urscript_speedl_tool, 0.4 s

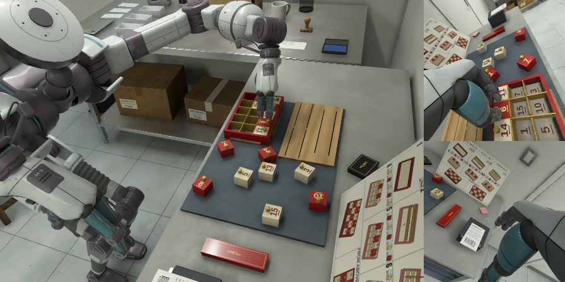R -258 482 346, -1 100 0, 93 1 -36, 119, tips 21 -14 152, 30 130 154, 6 130 155. L 111 671 926, 0 100 4, 4 -4 100, 14, tips 21 -41 153, 34 -75 155, 9 -75 154. Base. Camera 765, -6 65 76, 100 9 0

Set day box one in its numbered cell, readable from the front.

speedl(in_tool([0.000, 0.000, 0.000, 0.00, 0.00, 0.00]), a=5) # right
rq_move(0) # right
set_thumb([0.000, 0.000, 0.000]) # right
set_index([0.000, 0.000, 0.000]) # right
set_middle([0.000, 0.000, 0.000]) # right
speedl(in_tool([-0.005, -0.261, -0.001, 0.03, 0.00, 0.18]), a=5) # left
rq_move(225) # left
set_thumb([0.000, 0.000, 0.000]) # left
set_index([0.000, 0.000, 0.000]) # left
set_middle([0.000, 0.000, 0.000]) # left
set_base([0.000, 0.000, 0.000])
